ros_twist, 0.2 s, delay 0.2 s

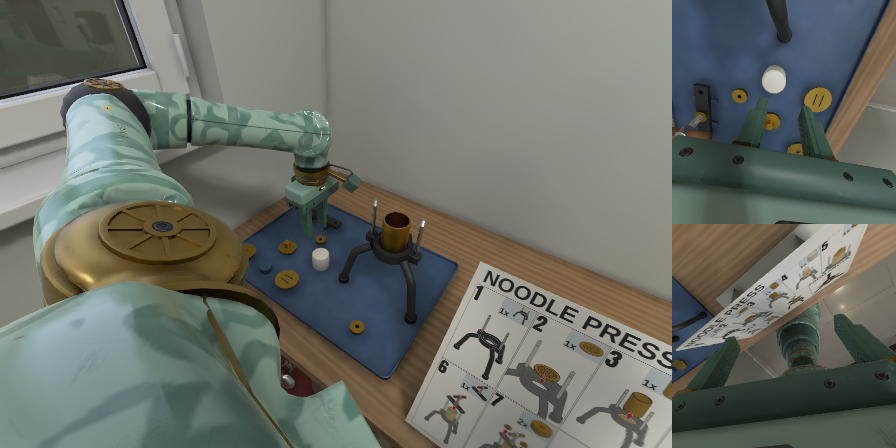R 457 2 1227, 0 0 -100, 0 -100 0, 110. L 306 551 1011, 0 0 -100, -93 -38 0, 36. Base. Camera 86 74 1455, 38 66 -64, 87 -50 0

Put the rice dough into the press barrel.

right_twist: {linear: {x: 0.000, y: 0.000, z: 0.000}, angular: {x: 0.00, y: 0.00, z: 0.00}}
right_gripper: {position: 0.110}
left_twist: {linear: {x: 0.032, y: 0.021, z: -0.112}, angular: {x: 0.00, y: 0.00, z: 0.00}}
left_gripper: {position: 0.059}
cmd_vel: {linear: {x: 0.000, y: 0.000}, angular: {z: 0.00}}
